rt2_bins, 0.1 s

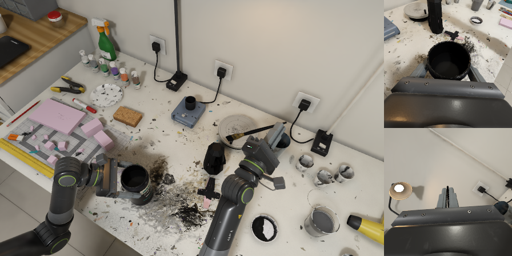R 871 -315 321, 96 -14 26, 13 -59 -79, 5. L 601 15 119, 50 -65 -57, -79 -62 0, 89. Camera 398 -298 893, 50 28 -82, 50 -87 1

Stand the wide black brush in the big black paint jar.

0 126 139 135 126 117 137 255 128 128 128 128 128 128 73
